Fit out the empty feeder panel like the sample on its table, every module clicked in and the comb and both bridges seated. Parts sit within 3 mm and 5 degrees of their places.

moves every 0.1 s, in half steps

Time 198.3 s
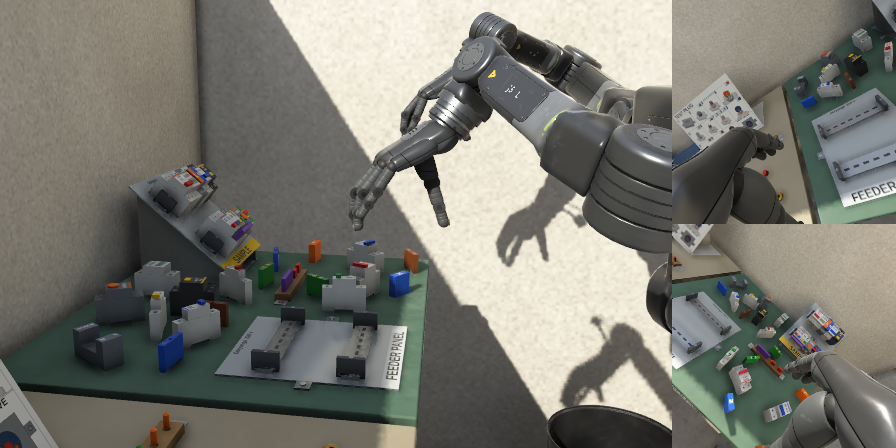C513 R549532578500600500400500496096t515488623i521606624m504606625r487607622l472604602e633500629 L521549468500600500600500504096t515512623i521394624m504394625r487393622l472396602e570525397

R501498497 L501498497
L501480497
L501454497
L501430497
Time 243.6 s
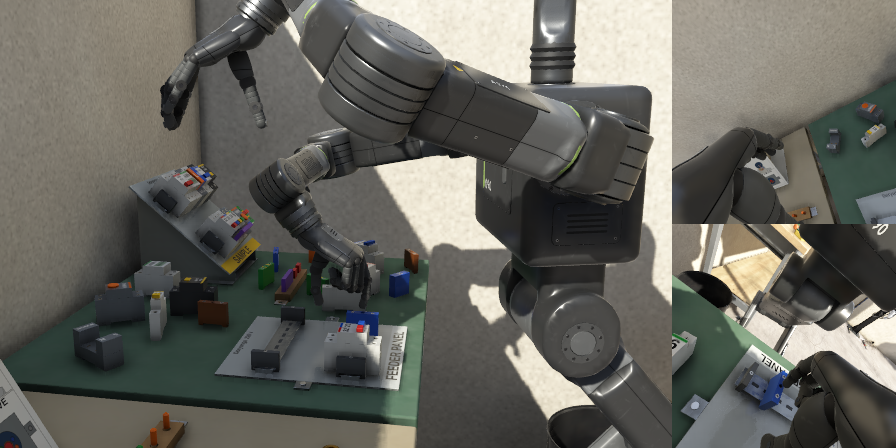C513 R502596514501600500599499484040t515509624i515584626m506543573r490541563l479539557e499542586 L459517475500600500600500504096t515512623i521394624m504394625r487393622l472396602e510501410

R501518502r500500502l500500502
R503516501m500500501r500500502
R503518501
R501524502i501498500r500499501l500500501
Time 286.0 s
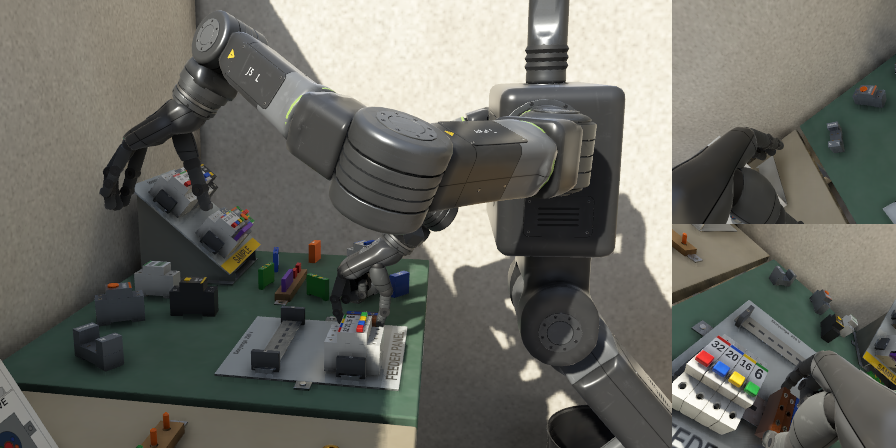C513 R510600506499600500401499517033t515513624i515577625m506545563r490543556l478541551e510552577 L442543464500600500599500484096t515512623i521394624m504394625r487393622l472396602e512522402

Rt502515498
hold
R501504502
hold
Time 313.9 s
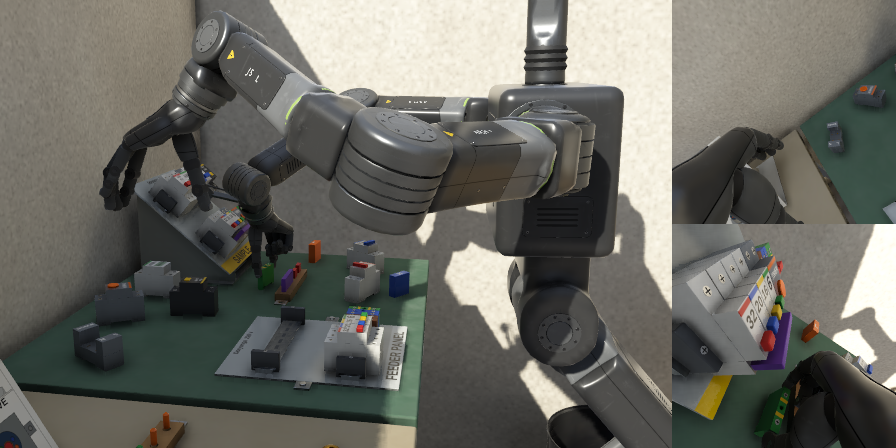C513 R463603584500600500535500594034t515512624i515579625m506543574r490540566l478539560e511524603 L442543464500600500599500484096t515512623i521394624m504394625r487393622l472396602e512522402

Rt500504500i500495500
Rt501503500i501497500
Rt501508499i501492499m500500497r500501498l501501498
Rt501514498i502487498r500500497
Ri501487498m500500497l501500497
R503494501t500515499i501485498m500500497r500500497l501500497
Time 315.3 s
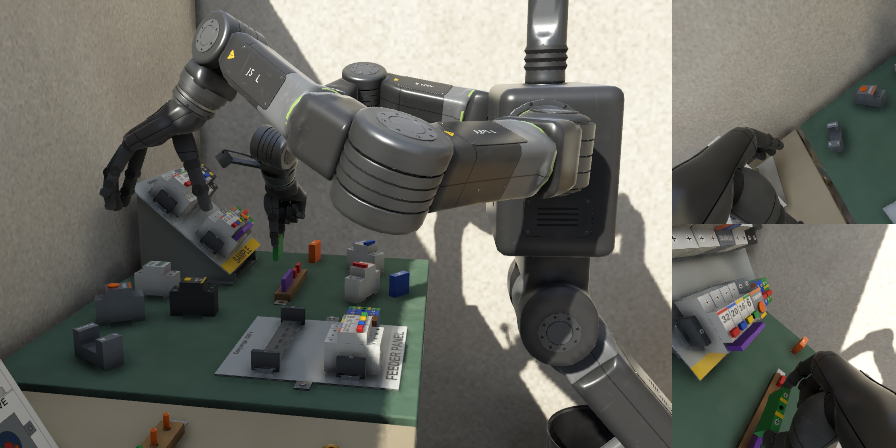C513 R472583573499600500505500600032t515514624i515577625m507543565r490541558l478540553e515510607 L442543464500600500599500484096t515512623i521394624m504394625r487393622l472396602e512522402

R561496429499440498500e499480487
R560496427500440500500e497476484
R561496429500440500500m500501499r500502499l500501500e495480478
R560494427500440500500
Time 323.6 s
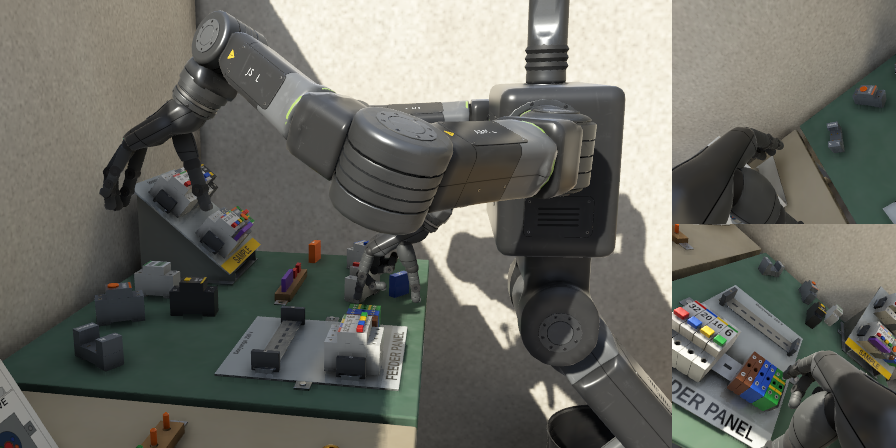C513 R522594520500600500401500516074t515494625i520600626m504567618r490540566l479539560e506528580 L442543464500600500599500484096t515512623i521394624m504394625r487393622l472396602e512522402

Rm502536507
Rm501518500
hold
hold
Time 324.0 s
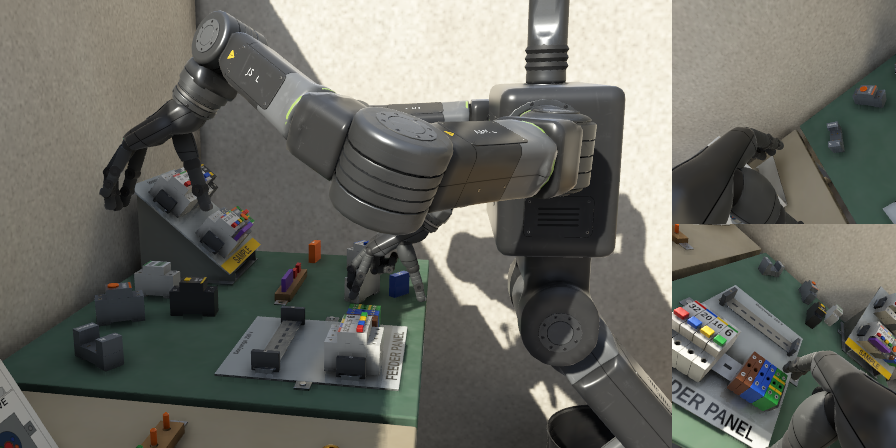C513 R522594520500600500401500516096t515488623i524606624m506605625r490540566l479539560e506528580 L442543464500600500599500484096t515512623i521394624m504394625r487393622l472396602e512522402

hold
R480488515t500507501i500498501m500497500
R455480532t500513501i500492501m500491500
R427478553500502500500t500516501i500488501m500488500e518456594
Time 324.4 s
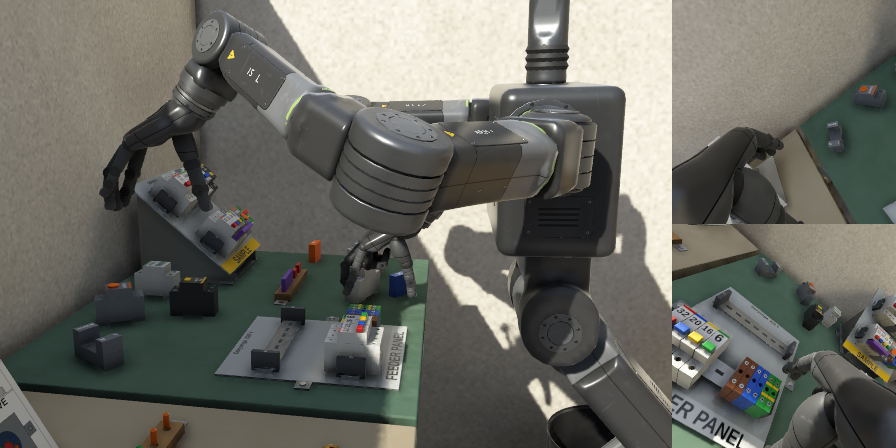C513 R517592522500600500401500516092t515495624i524602626m506602625r490540566l479539560e506526586 L442543464500600500599500484096t515512623i521394624m504394625r487393622l472396602e512522402

R408482565t500513500i500491500m500488500e529454609
R398484572t500513500i500495498m500488500e539460607
R398486572t500514500i500493499m500488500e543470597
R399486573t500515500i500489500m500488500e546476587
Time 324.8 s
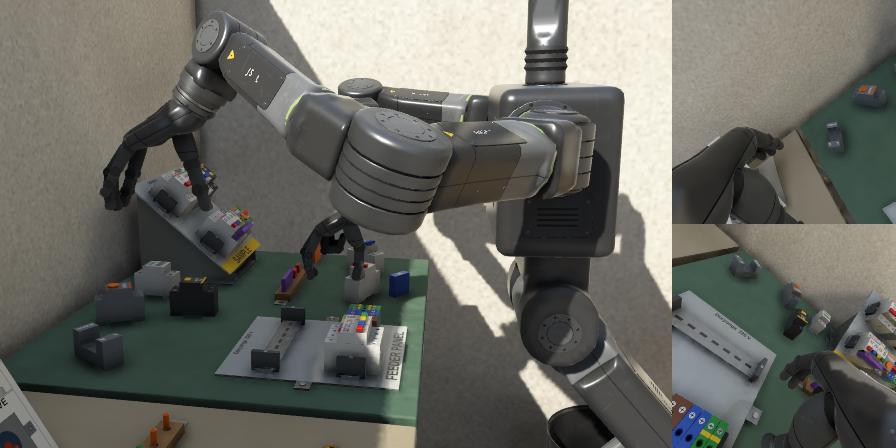C513 R497589537500600500401500517061t515512624i524590625m506586625r490540566l479539560e514517608 L442543464500600500599500484096t515512623i521394624m504394625r487393622l472396602e512522402

R407488578500502500500t500512500i500488500m500488500e545486576
R421496595t500509500i500488500m500488500e553494578
R439506608501502502500t500508500i500488500m500488500e560502579
R465518617t500501500i500488500m500490500e569508580
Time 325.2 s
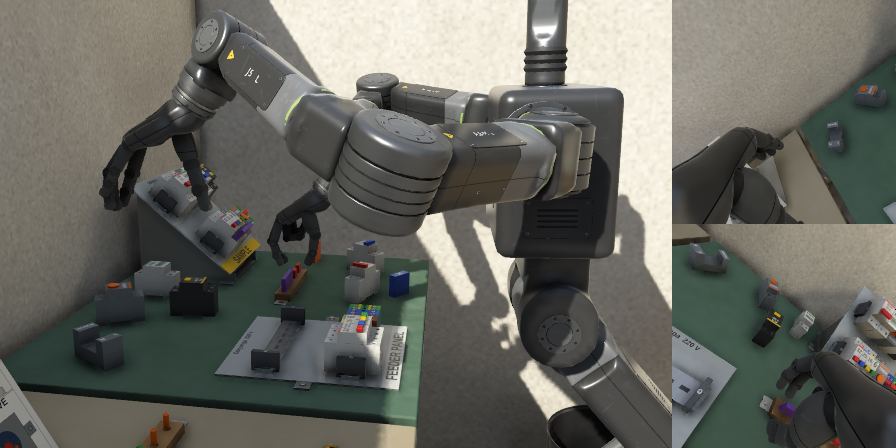C513 R479589556501600500402501518032t515526624i524574626m506571625r490540566l479539560e525516624 L442543464500600500599500484096t515512623i521394624m504394625r487393622l472396602e512522402

R488528620501502502500t500502500m500495500e573514575
R500528617t500502500i500494500m500497500e581516572
R504530611500502500500t500503499i500499499m500499499l500500499e579518562
R502528586t501508498i499497499m500496499r500500498l500500498e559512542
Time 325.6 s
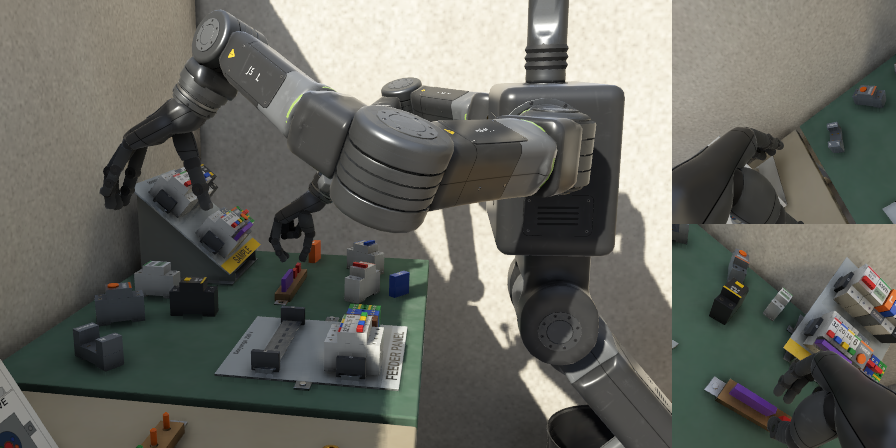C513 R478594580500600500402500518022t515528624i524565625m506565625r490540566l479539560e541518639 L442542464500600500599500484096t515512623i521394624m504394625r487393622l472396602e512521402

R503536558t500501500i500499500m500499500r499500500l500500499e534516523
R500518526t500504500i500497500m500498500r499500500
R501506508t500507498i500495499m500496499r500501498l500500498
Rt500498500i500500501m500501500r500500501l500500501
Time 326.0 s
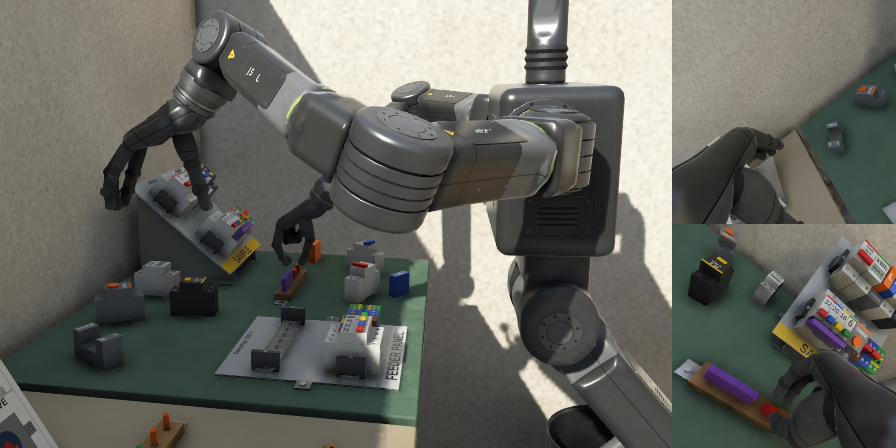C513 R478600588500600500402500519013t515534623i524562625m506562624r490540565l479539558e546521642 L442543464500600500599500484096t515512623i521394624m504394625r487393622l472396602e512522402

Rt500495501i500502501
hold
hold
hold
R501496497
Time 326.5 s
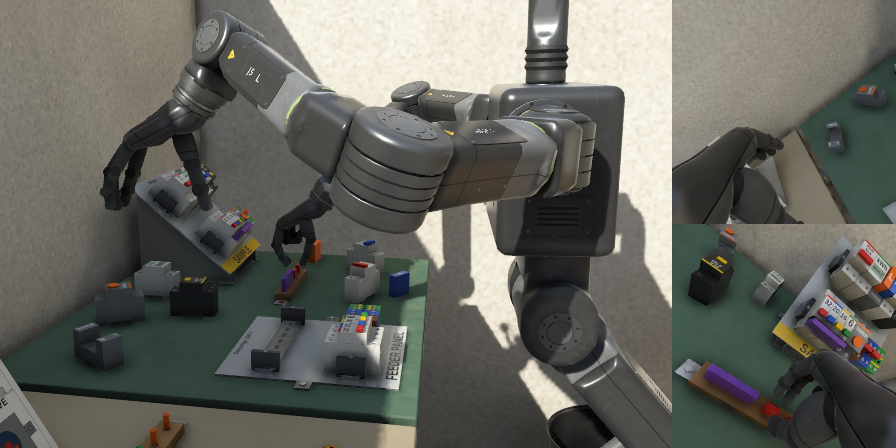C513 R478600588500600500402500519020t515529624i524564626m506564625r490540566l478539560e546521642 L442543464500600500599500484096t515512623i521394624m504394625r487393622l472396602e512522402

hold
hold
hold
R503508501498498501500
R503518503498494501500
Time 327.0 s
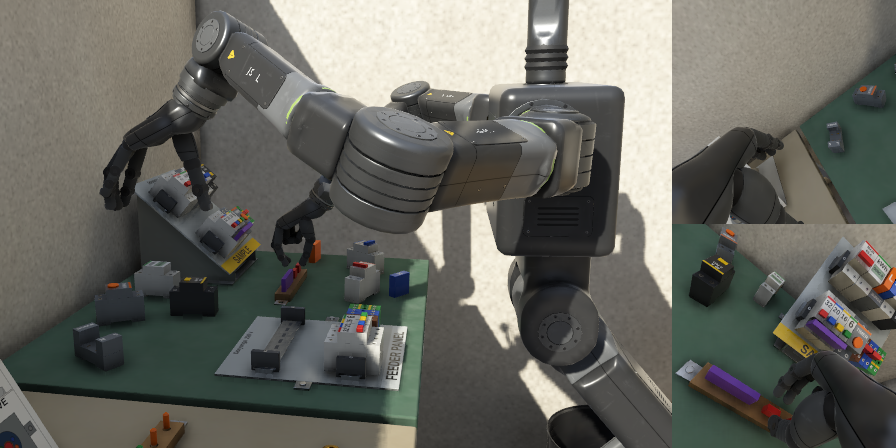C513 R478600587500600500402500518020t515529624i524564626m506564625r490540566l478539560e546521642 L442543464500600500599500484096t515512623i521394624m504394625r487393622l472396602e512522402

R502522504
R501518502
R502512499
hold
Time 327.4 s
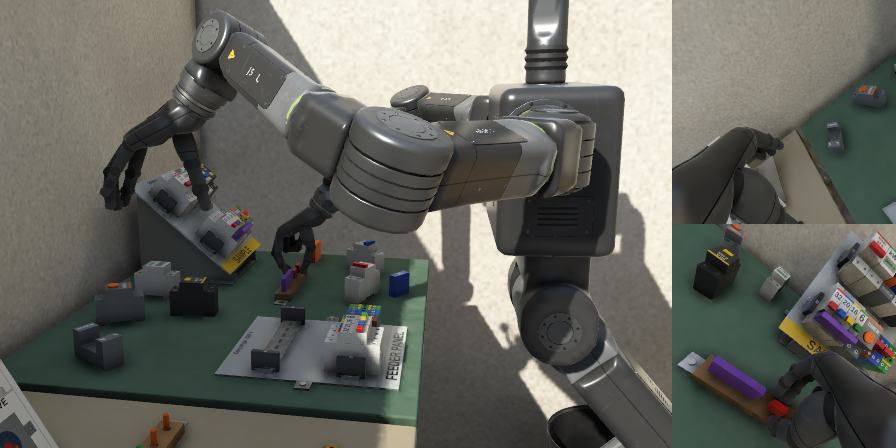C513 R478604588500600500401500516020t515529624i524564626m506564625r490540566l478539560e546523642 L442543464500600500599500484096t515512623i521394624m504394625r487393622l472396602e512522402

hold
hold
R503500501501504502500t500505500i500494499m500496500
R501500502501506502500
R503500501500506500500i500495500m500496500
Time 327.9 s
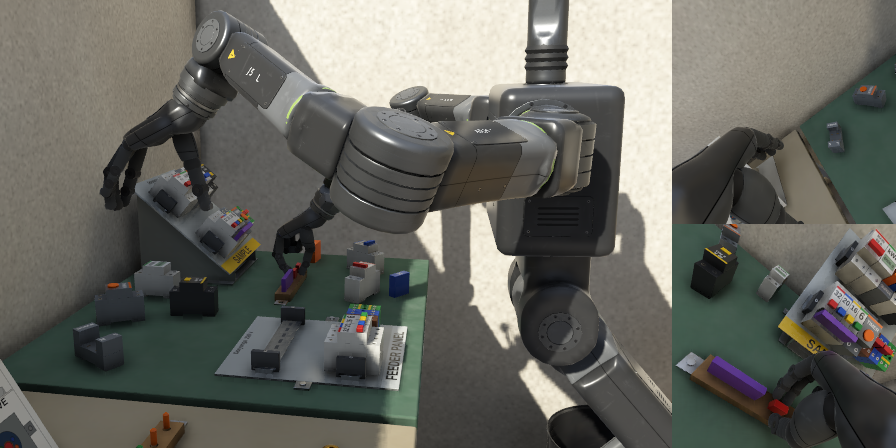C513 R478605588499600500402499519013t515532624i524560625m506561625r490540566l478539560e545524642 L442543464500600500599500484096t515512623i521394624m504394625r487393622l472396602e512522402

R502498499500502500500t500504500i500496500m500496500
Rt500504500i500496500m500496500
Ri500495500m500496500
Rt500501500i500499500m501500500
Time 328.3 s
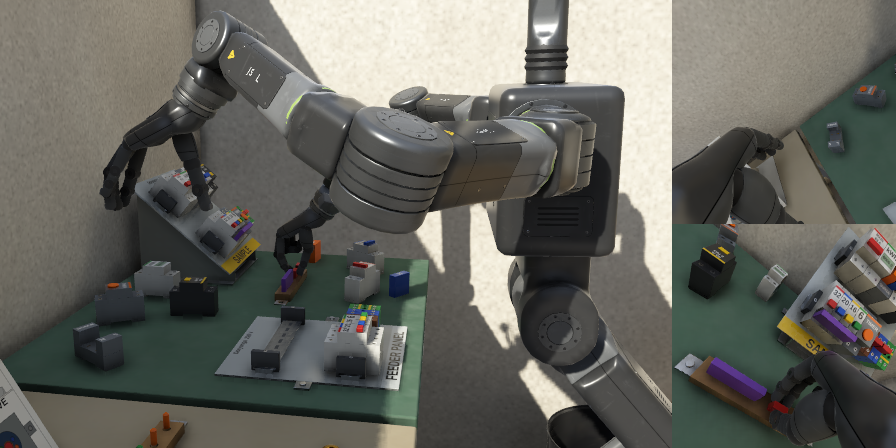C513 R478605588500600500402500519007t515535625i524556626m506557625r490540566l478539560e545524642 L442543464500600500599500484096t515512623i521394624m504394625r487393622l472396602e512522402

Rt500506498i499498499m500498499r500500499l501500499
R503500501t501512496i499496498m500496498r500500497l501500497
R503494501t501514495i499494497m499494497
R503470501i499493497r500500497l501500497
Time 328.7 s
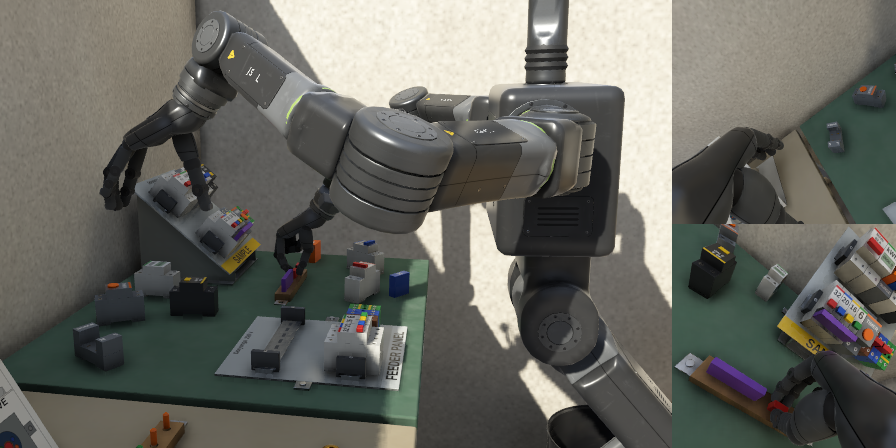C513 R478605588500600500402500519005t515537624i524556625m506557625r490540564l479539557e545524642 L442543464500600500599500484096t515512623i521394624m504394625r487393622l472396602e512522402

R503442497t501513496m499493497r500500497l501500497e508468503
R508426483i498492498
R517426464r500500497l500500498
R531450430
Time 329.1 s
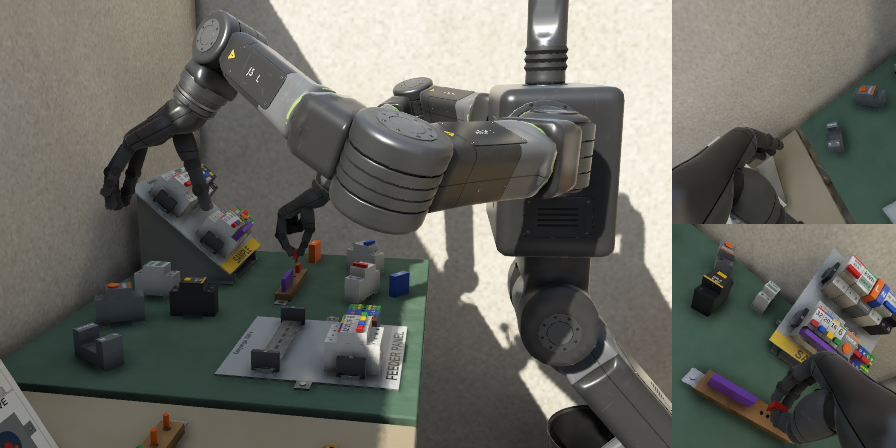C513 R479592584499600500402499520004t515537624i524556626m506557625r490540560l479539554e546517642 L442543464500600500599500484096t515512623i521394624m504394625r487393622l472396602e512522402

R542476400r500501497l500501498e439486459
R547492385e417490437
R550494381 Le500500500
R552498382r500501498l500501499
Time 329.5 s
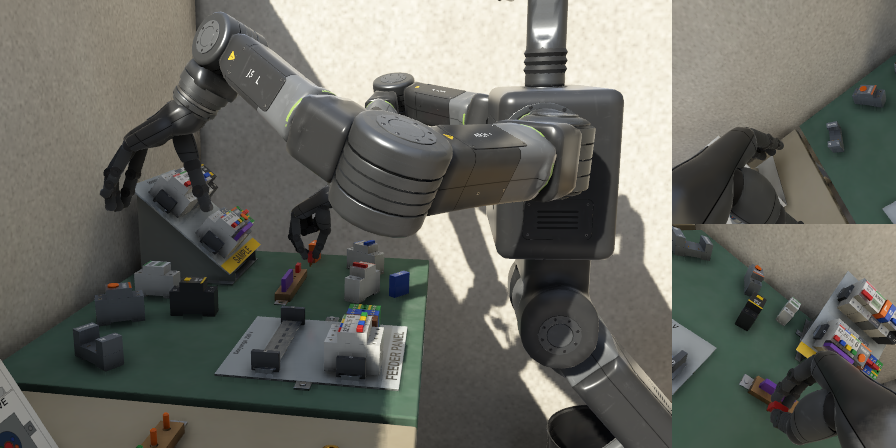C513 R488589562500600500402500519004t515537624i524556626m506557625r490541558l479540552e531515630 L442543464501600500599499484096t515512623i521394624m504394625r487393622l472396602e512523402

R548492384
R553498384
R550494383r499502499l500501499
R548496384e437514368
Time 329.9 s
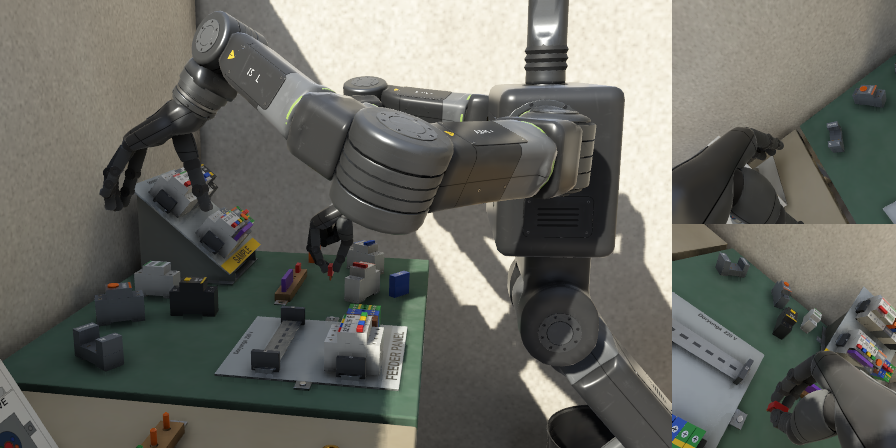C513 R498588537499600500402499519004t515537624i524556626m506557625r490542556l478541551e514518607 L442543464500600500599500484096t515512623i521394624m504394625r487393622l472396602e512522402

R549498386e450512362
R548498388
R545502401e478538381
R533518429e490560420
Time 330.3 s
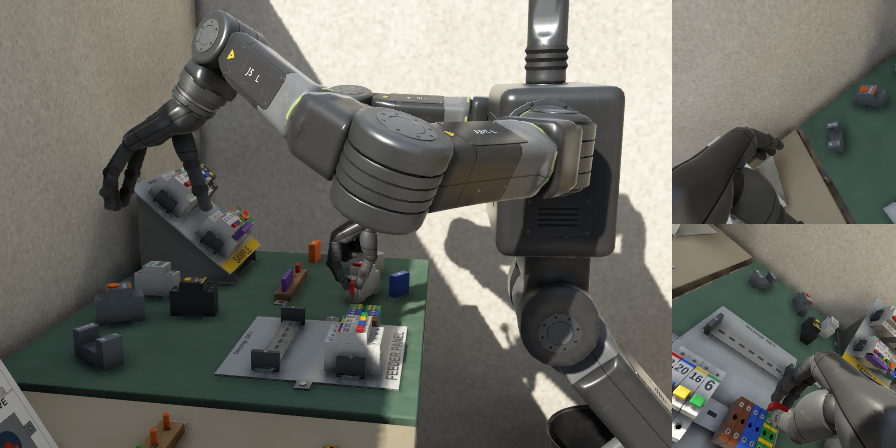C513 R508588514499600501402499520004t515537624i524556626m506556625r490543556l478542551e506522580 L442543464500600500599500484096t515512623i521394624m504394625r487393622l472396602e512522402

R521530458e498570455
R509524485
hold
R503500501
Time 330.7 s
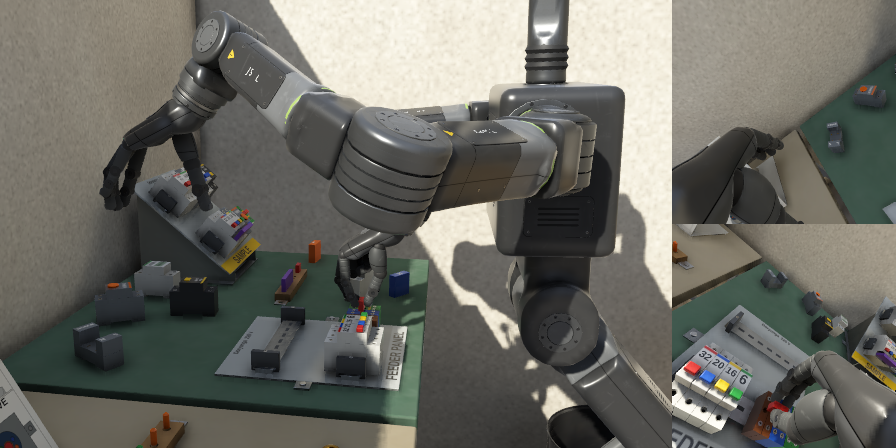C513 R510592508500600500402500520004t515537624i524556626m506556625r490543556l478542551e505531575 L442543464500600500599500484096t515512623i521394624m504394625r487393622l472396602e512522402

hold
hold
R501498502
hold
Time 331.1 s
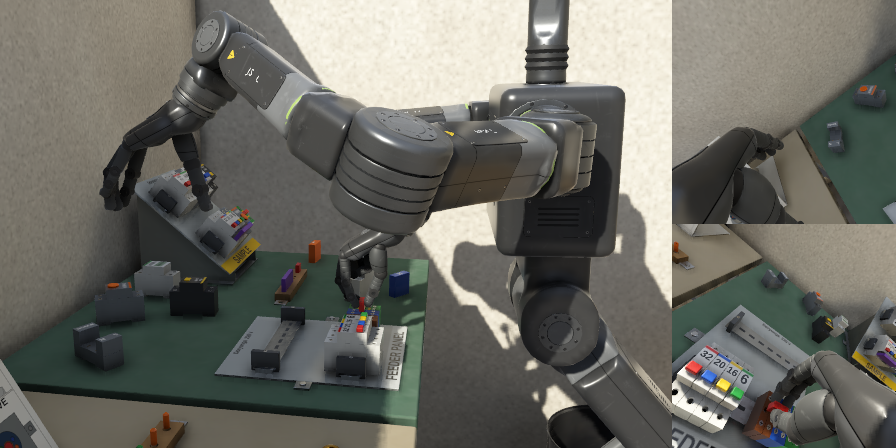C513 R510592508500600500402500519004t515537624i524556626m506556625r490543556l478542551e505531574 L442543464500600500599500484096t515512623i521394624m504394625r487393622l472396602e512522402

R500498504500502500500
hold
hold
hold
R503500501502500504500e500512496
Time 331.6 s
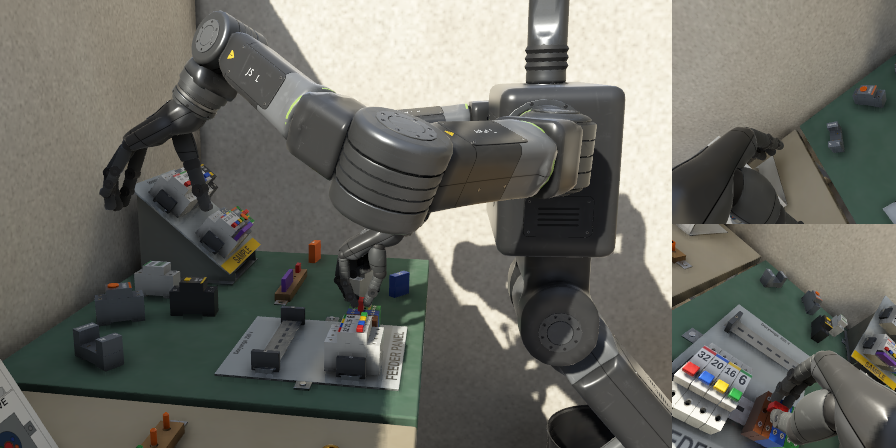C513 R510592508500600500402500520004t515537624i524556626m506556625r490543556l478542551e505532575 L442543464500600500599500484096t515512623i521394624m504394625r487393622l472396602e512522402

R503504501502502506500e502518488
R504508500e502522490
R503508501e504526498
R503510501e503528503
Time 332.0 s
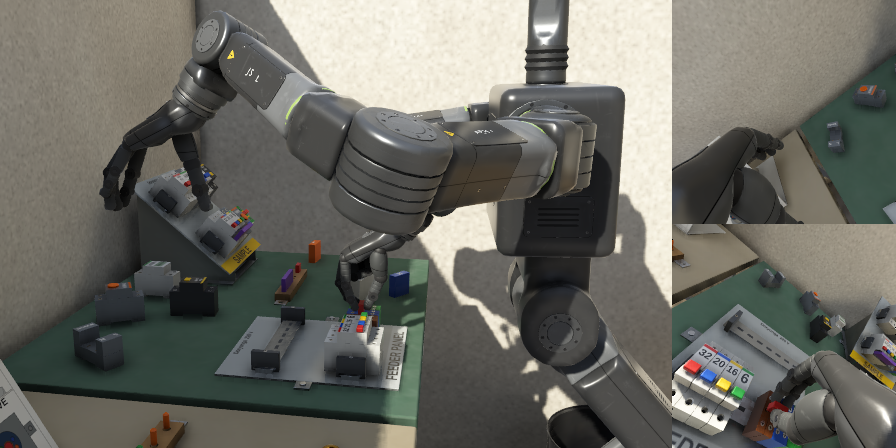C513 R510594508498600501402497521004t515537624i524556626m506557625r490543556l478542551e506536574 L442543464500600500599500484096t515512623i521394624m504394625r487393622l472396602e512522402

R501510502e505528502
R501510502e505526502
R501508502e505524502
R503506503
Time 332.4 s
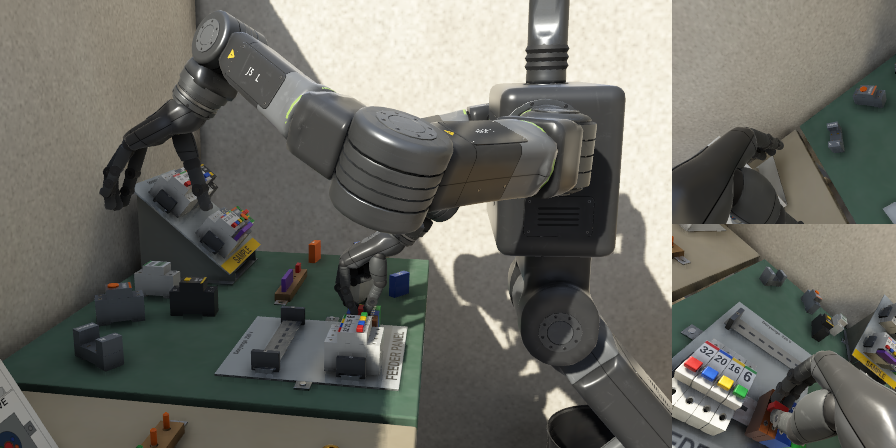C513 R510596508497600501402497521004t515537624i523555626m506556625r490543556l478542551e507541575 L442543464500600500599500484096t515512623i521394624m504394625r487393622l472396602e512522402

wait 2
Rt501510497i499494498m500496499
Rt500503499i500498499m500499499
Rt500499500i500501500m500501500
Rt500499500i500501500m500501500
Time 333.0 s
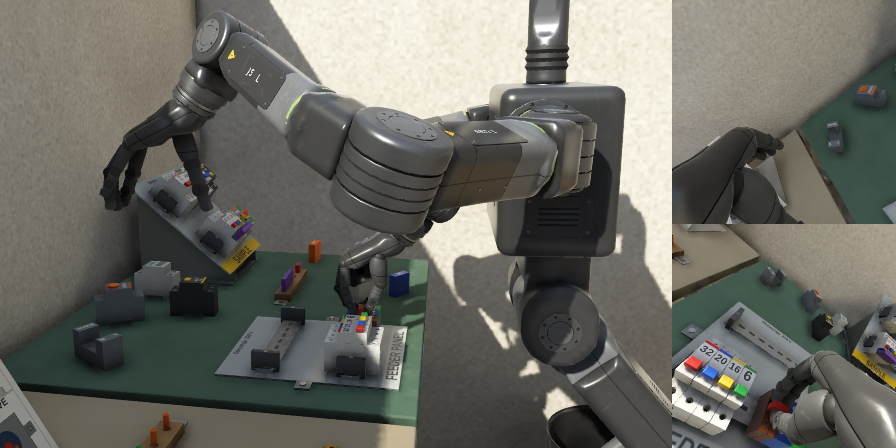C513 R510596508497600501402497521007t515535624i524557626m506558625r490543556l478542551e507542575 L442543464500600500599500484096t515512623i521394624m504394625r487393622l472396602e512522402

Rt500498500i500502500m500502500
Rt500498500i500502500m500503500
Rt500494500i500507500m500506500r500499501l500499501
Rt500488500i500512500m500511500r500499502
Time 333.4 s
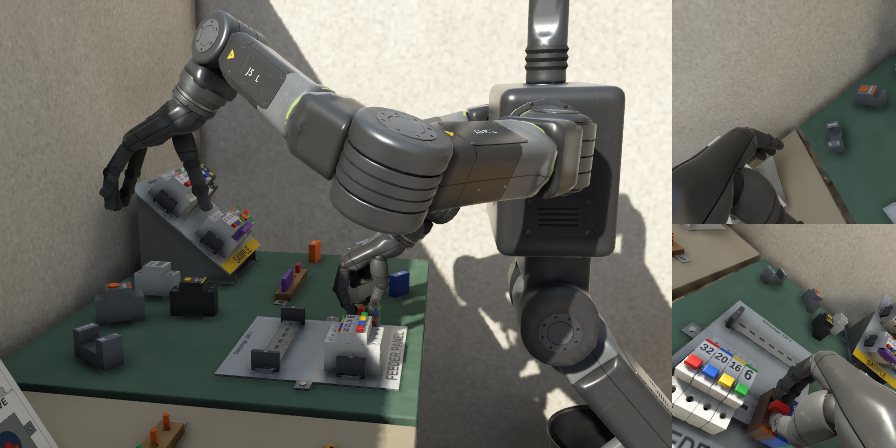C513 R510597508497600501402497521016t515531624i524561626m506562625r490542556l478541551e507542575 L442543464500600500599500484096t515512623i521394624m504394625r487393622l472396602e512522402

Rt501481499i500516500m500515500r500498506l501498505
Rt501476499i500517500m500517501r500499504l501499503
Rt500479499i500516500m500516500l501499505
Rt500491500r501498503l501499504
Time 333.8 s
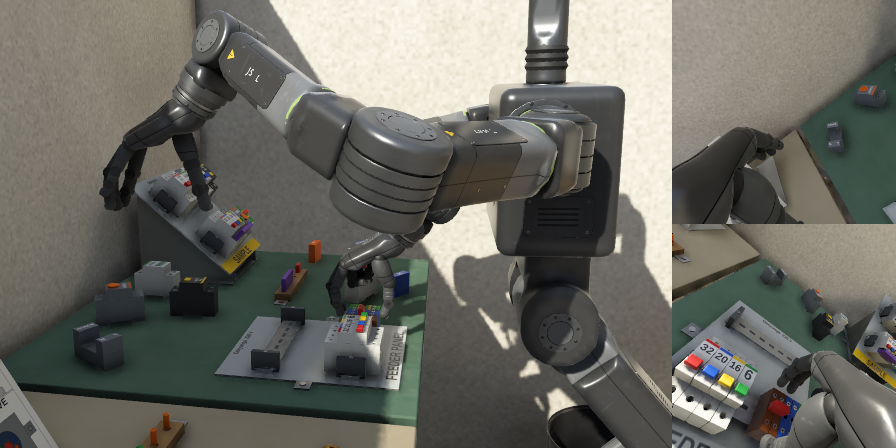C513 R510597508497600501402497521062t515506624i524582626m506583625r490541561l478540556e507542575 L442543464500600500599500484096t515512623i521394624m504394625r487393622l472396602e512522402

Rt499499501r501498504l501499504
Rt500503501r500499503l500500502
Rl500500501
Rr500501501
R501494502r500501501
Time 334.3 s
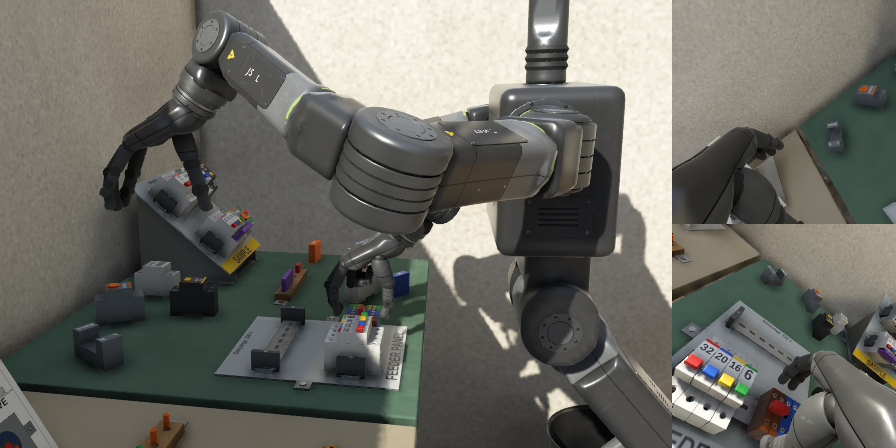C513 R510597508497600501402497521062t515508625i524585626m506586625r490539565l479539559e507542575 L442543464500600500599500484096t515512623i521394624m504394625r487393622l472396602e512522402

R499470503r500501501e501500502
R490448507e498484510
R457450522500496500500e492440538
R421468540500494500500e495418565
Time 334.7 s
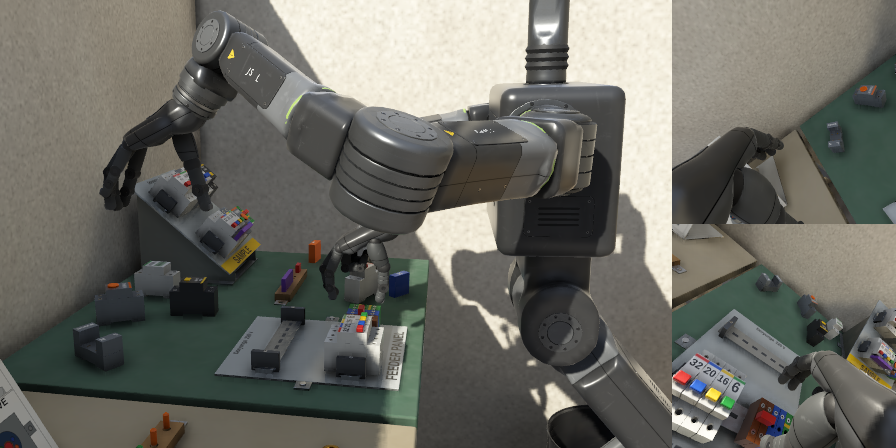C513 R506589510497600501402497520062t515508625i524585626m506586625r490540566l479539559e506537578 L442543464500600500599500484096t515512623i521394624m504394625r487393622l472396602e512522402

R397484550499494498500e506440580
R390494553499492498500e515476581
R385498556498492501500e519498576
R385500556498492501500e519502561
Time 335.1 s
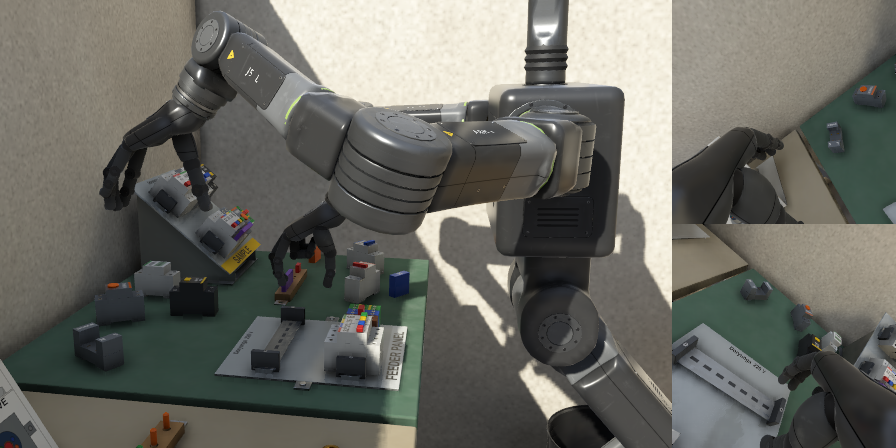C513 R483588520499600501401498515062t515508625i524585626m506586625r490540566l479539559e509529595 L442543464500600500599500484096t515512623i521394624m504394625r487393622l472396602e512522402

R385500556498492501500e517496551
R385498556500492500500e514494538
R386498555500494500500e510498524
R386498553498494501500e505502511
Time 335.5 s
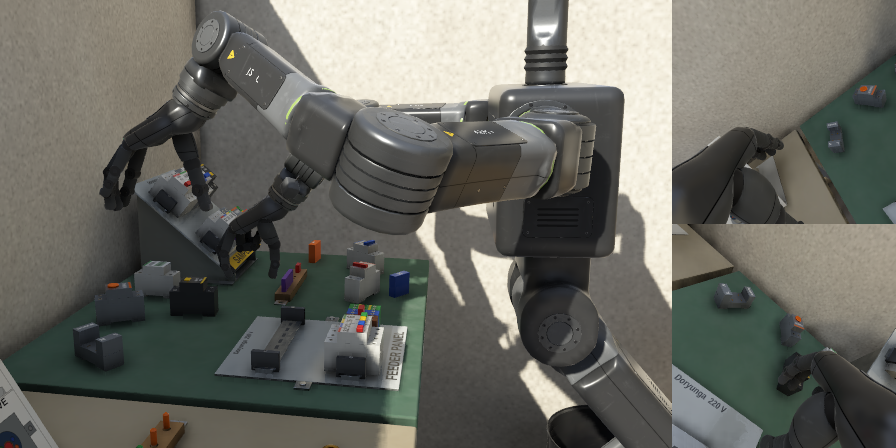C513 R459587532499600501400499510062t515508625i524585626m506586625r490540566l479539559e512528603 L442543464500600500599500484096t515512623i521394624m504394625r487393622l472396602e512522402

R386502555498492501500e501504502
R394504552498492501500e497506493
R417510540498494501500
R446520525
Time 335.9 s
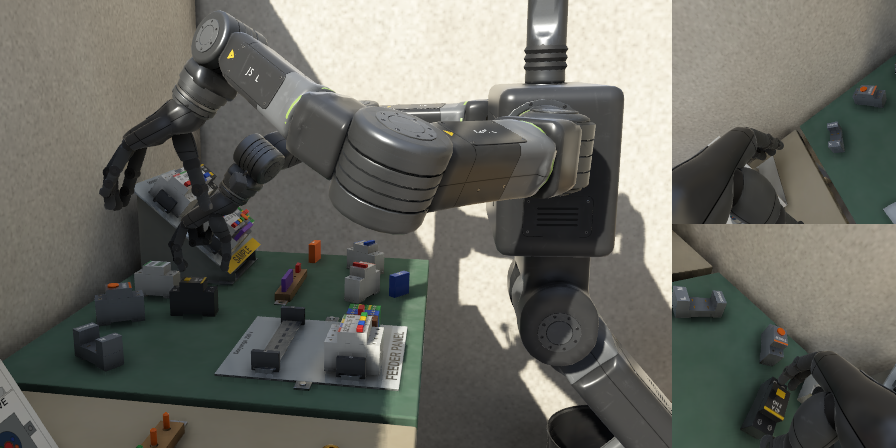C513 R437589542500600500400500504062t515508625i524585626m506586625r490540566l479539559e511529603 L442543464500600500599500484096t515512623i521394624m504394625r487393622l472396602e512522402

R473516514
hold
hold
hold
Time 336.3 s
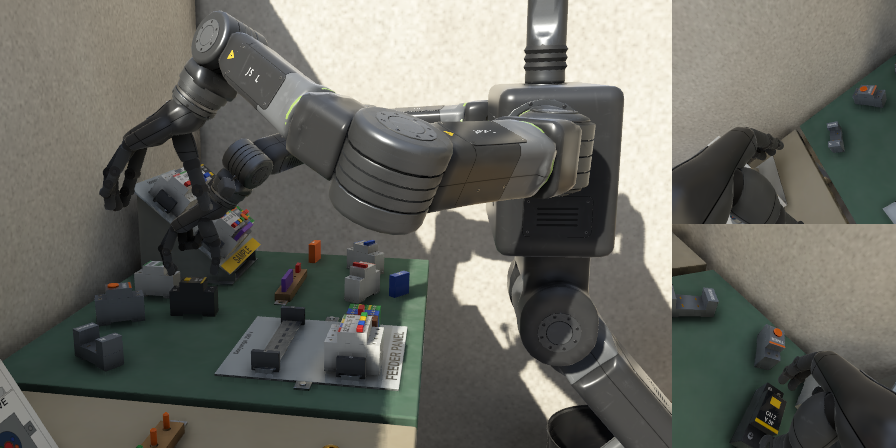C513 R433591544500600500400500504062t515508625i524585626m506586625r490540566l479539559e511531602 L442543464500600500599500484096t515512623i521394624m504394625r487393622l472396602e512522402

hold
hold
hold
R504498498
hold
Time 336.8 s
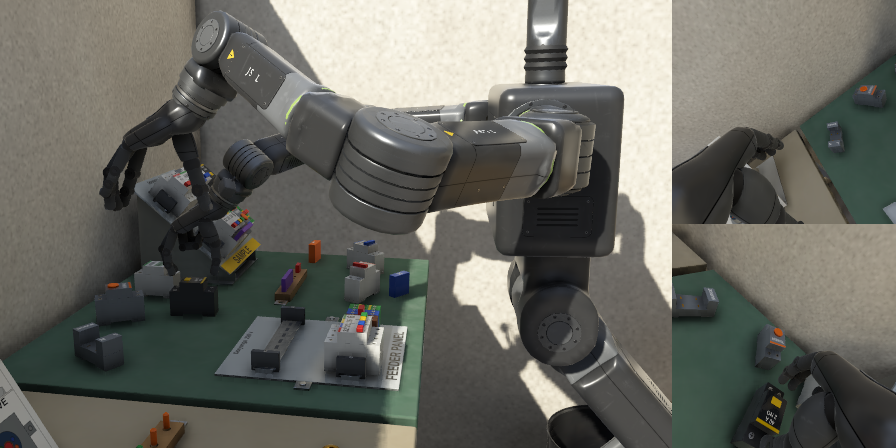C513 R433591543500600500400500504062t515508625i524585626m506586625r490540566l479539559e511531602 L442543464500600500599500484096t515512623i521394624m504394625r487393622l472396602e512522402

hold
hold
R502510504502498499500t500504500i500496500m500495500
R502520504
R502524504t500504500i500496500m500495500
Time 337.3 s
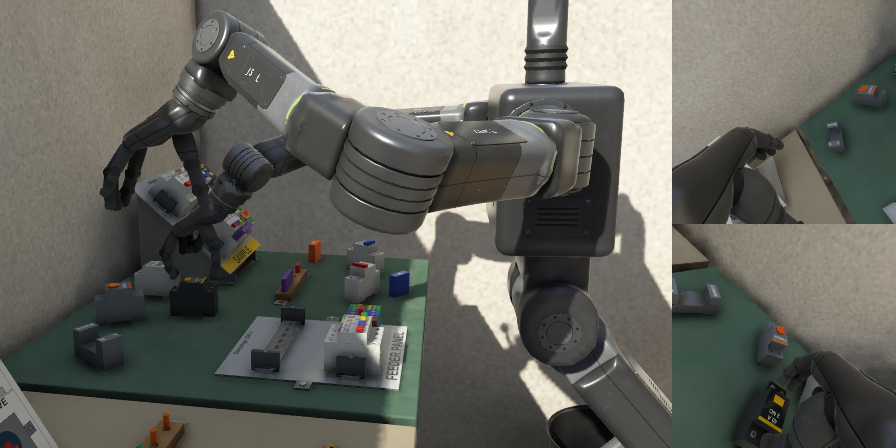C513 R433593544500600500400500503056t515511625i524582626m506582625r490540566l479539559e511532601 L442543464500600500599500484096t515512623i521394624m504394625r487393622l472396602e512522402

R502518504t500504500i500495500m501495500
R502512504t500504500i500495500m501495500
R503506501t500504500i500495500m500495500
Rt500504500i500494500m500495500
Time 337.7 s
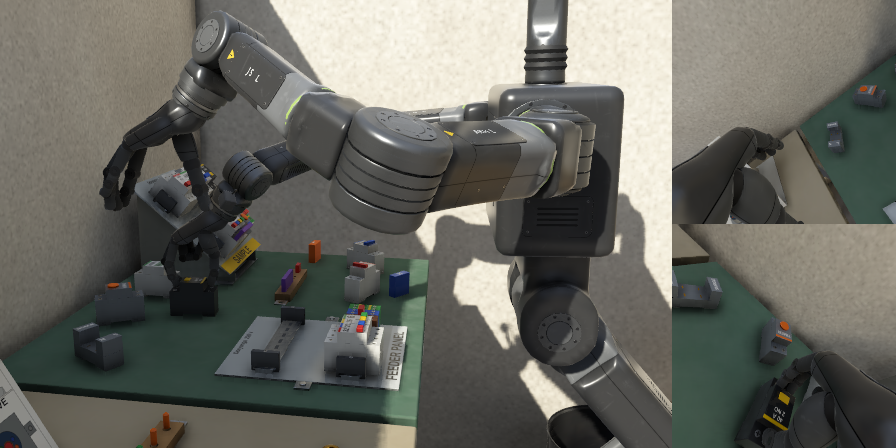C513 R433596544500600500400500503047t515515625i524577626m507577625r490540566l479539559e511534601 L442543464500600500599500484096t515512623i521394624m504394625r487393622l472396602e512522402

R503500501t500504500i500497500m500501500
Rt500504500i500500499m500502500
Rt500505499i500497499m500498499
Rt501512498i499492499m500493499r500500498l500500498
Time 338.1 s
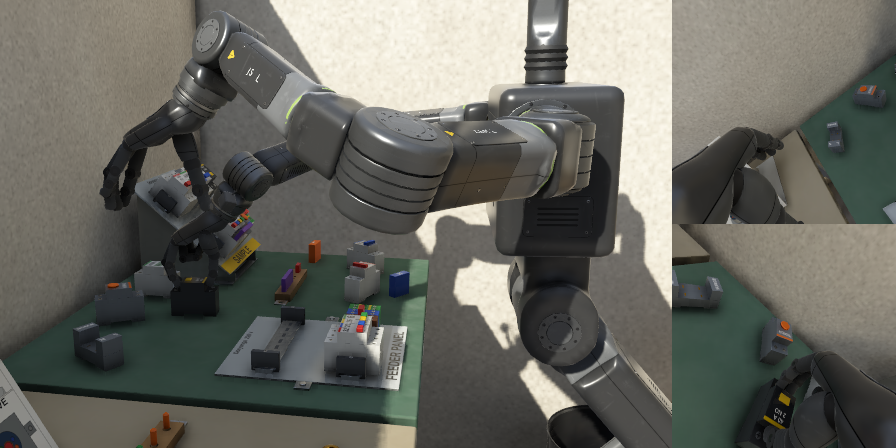C513 R433597544500600500400500503043t515518625i524575625m506576625r490540566l479539559e511534601 L442543464500600500599500484096t515512623i521394624m504394625r487393622l472396602e512522402

R501494502t501518496i499488498m500489498r500500497l501500497
R503468501500498500500t501519496
R504442500500494500500t502521496i499488498m499490498r500500497l501501497
R516432496500476500500r500500497e508462523
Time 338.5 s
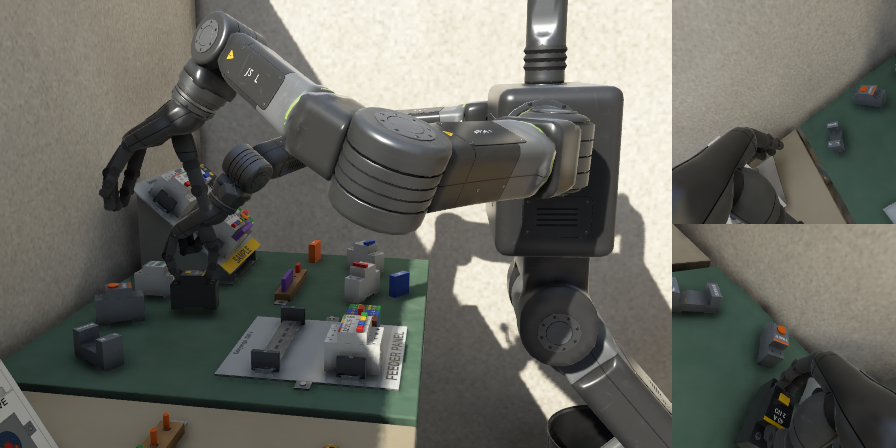C513 R433591544500600501400500501040t515518624i524573625m507574625r490540562l479539556e511531602 L441543464500600500599500484096t515512623i521394624m504394625r487393622l472396602e512522402

R527440491500458500500l500500498e511468530
R532458489500444500500m500491497r500500497l500500498e515482535
R534478488497440499500e516496532
R536488487497438499500r500501497l500501498
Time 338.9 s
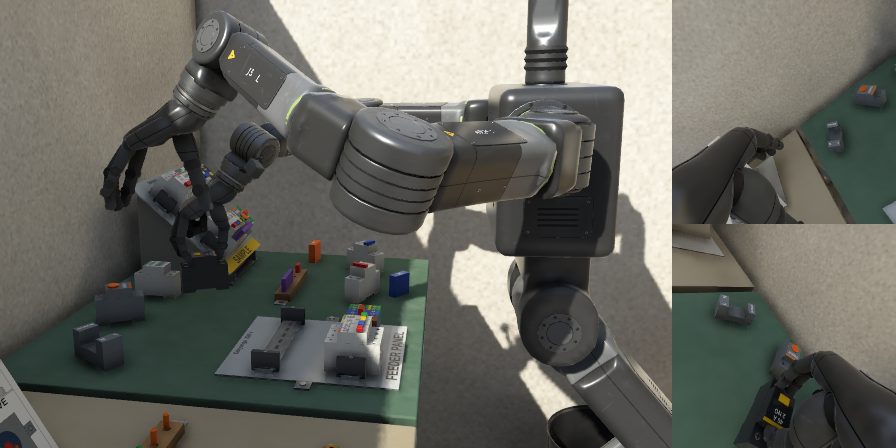C513 R439583541500600501406501466040t515518625i524573626m507573625r490540559l479540553e514527609 L442543464500600500599500484096t515512623i521394624m504394625r487393622l472396602e512522402

R536490487500438500500
R538494486500436500500
R536492487500438500500r499501499l500501499
R536492487500438500500
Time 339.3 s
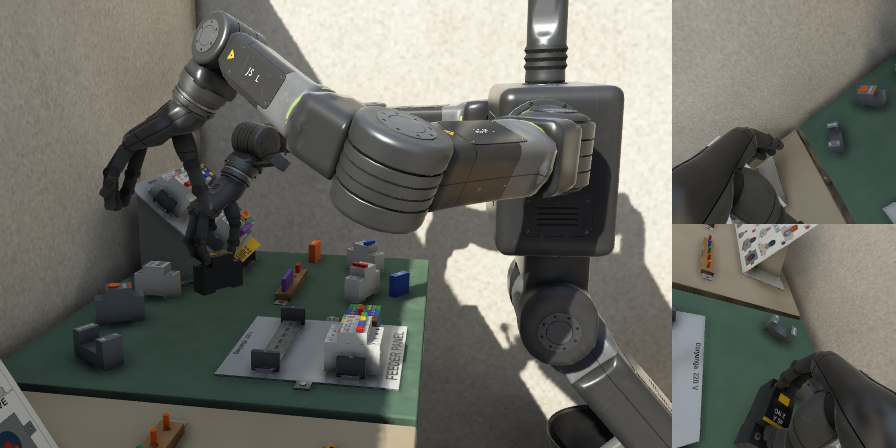C513 R446582538500600501430501428040t515518625i524573626m507573625r490541557l479541552e516530612 L442543464500600500599500484096t515512623i521394624m504394625r487393622l472396602e512522402

R536492487500436500500
R536494487498436501500r500501499
R536492487498438501500
R536492487500438500500e488510477
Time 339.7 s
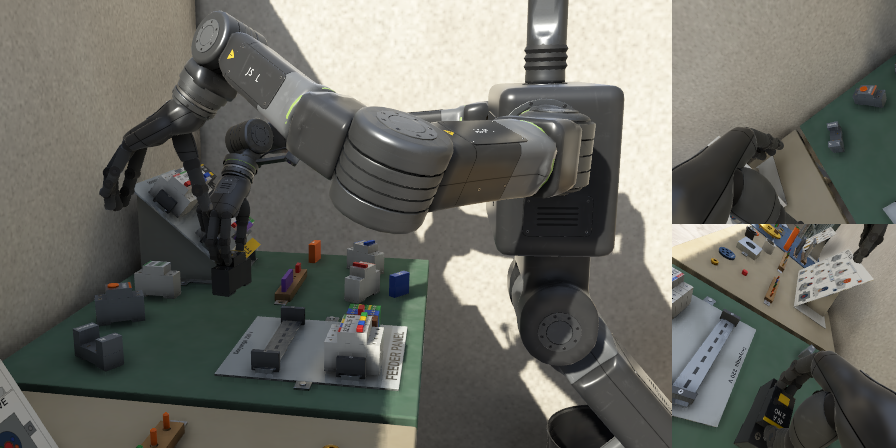C513 R453581535500600500469500405040t515518625i524573626m507573625r490542556l478541551e516534610 L442543464500600500599500484096t515512623i521394624m504394625r487393622l472396602e512522402

R536494487500438500500e483504470
R536494487500438500500
R536492487500438500500
R536494487500436500500
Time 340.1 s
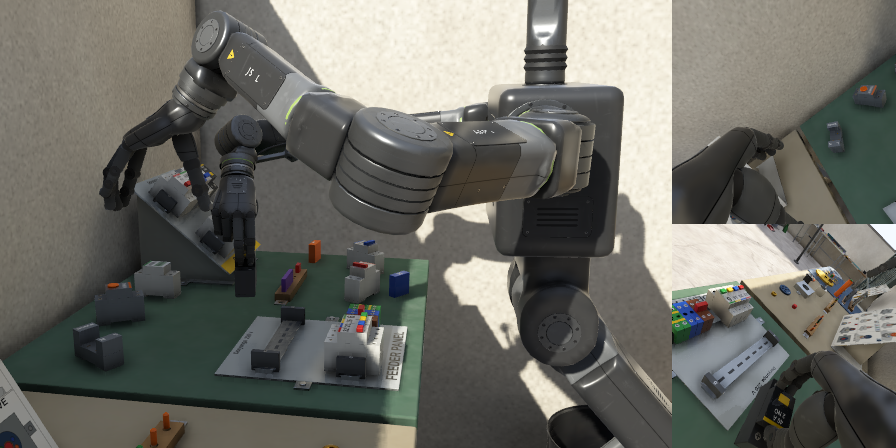C513 R460580532500600500513500401040t515518625i524573626m507573625r490542556l478541551e513535604 L442543464500600500599500484096t515512623i521394624m504394625r487393622l472396602e512522402

R536494487500438500500
R536494487500438500500
R536494487500438500500e482490451
R534496488502438499500e486488452
